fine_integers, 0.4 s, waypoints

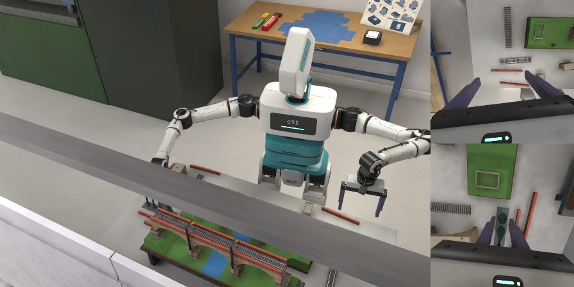R 493 -507 74, 0 1 -100, 98 -20 0, 38. L 420 320 222, 0 0 -100, 0 -100 0, 128. Base. Camera 1511 195 1444, -70 -30 -64, -33 94 -8
49266,-50698,7406,-24270,-19821,-44,3847,42011,31970,22224,31416,7,2,12800,0,0,0

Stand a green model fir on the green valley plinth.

49272,-50677,5116,-24361,-19729,-64,3872,41998,32003,22182,31410,18,4,12800,0,2,3
